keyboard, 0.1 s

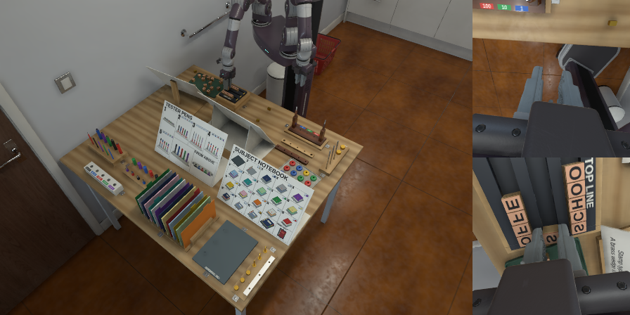R -96 1328 1665, -8 99 -11, -62 -14 -77, 19. L 307 1151 1466, 1 100 0, -70 1 72, 23. Base. Camera 1420, -2 77 64, 100 3 0

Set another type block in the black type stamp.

R> a1 f2 s1 i1 l1 x6
